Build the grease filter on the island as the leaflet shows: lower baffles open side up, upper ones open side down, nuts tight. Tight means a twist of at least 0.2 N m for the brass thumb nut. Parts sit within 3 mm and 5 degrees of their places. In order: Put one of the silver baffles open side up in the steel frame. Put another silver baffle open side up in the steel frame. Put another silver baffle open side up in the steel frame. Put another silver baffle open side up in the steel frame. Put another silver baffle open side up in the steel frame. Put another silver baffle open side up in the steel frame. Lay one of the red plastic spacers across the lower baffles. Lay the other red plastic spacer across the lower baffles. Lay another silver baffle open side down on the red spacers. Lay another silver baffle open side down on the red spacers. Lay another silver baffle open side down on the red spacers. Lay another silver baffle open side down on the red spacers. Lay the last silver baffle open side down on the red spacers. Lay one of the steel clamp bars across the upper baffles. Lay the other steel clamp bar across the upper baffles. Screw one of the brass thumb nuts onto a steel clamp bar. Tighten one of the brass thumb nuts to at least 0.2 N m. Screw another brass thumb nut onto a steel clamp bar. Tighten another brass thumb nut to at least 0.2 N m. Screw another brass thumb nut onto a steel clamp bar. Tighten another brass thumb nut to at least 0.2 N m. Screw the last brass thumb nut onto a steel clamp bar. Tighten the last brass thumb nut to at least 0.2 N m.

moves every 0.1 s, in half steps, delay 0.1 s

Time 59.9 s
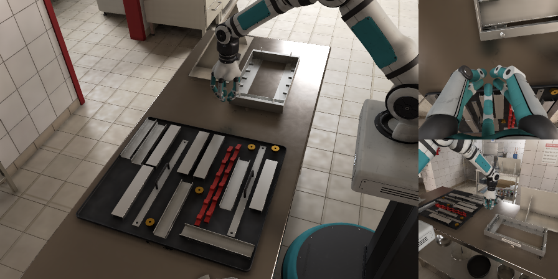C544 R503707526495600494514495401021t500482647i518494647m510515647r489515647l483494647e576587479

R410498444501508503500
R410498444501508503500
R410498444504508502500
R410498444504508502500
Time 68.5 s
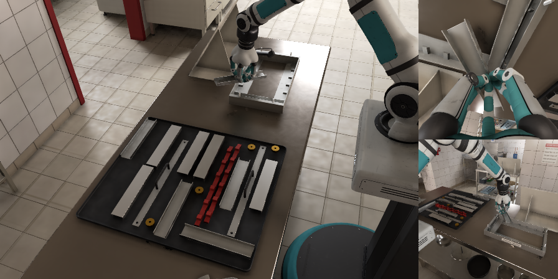C544 R527705557494599508413498451001t500495645i513497645m509510645r497506647l490498648e586586488

R573496581502528501500
R572496583500528500500
R569498584500528500500
R566498586502528501500
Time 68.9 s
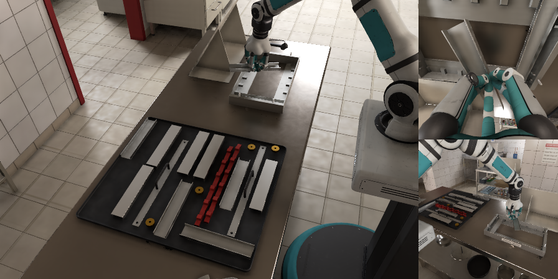C544 R542705576495599509404498471001t500495645i513497645m509510645r497506647l490498648e591589497

R564498585502528501500
R563498587502528501500
R560498583502526501500
R556498579502524501500
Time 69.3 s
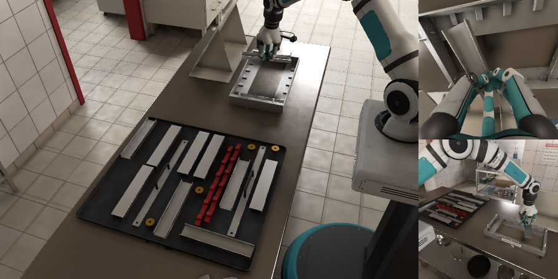C544 R555705595496599510400497491001t500495645i513497645m509510645r497506647l490498648e596597506

R545504569502522501500
R534512552502516501500
R524516533502510501500
R512514515502506501500
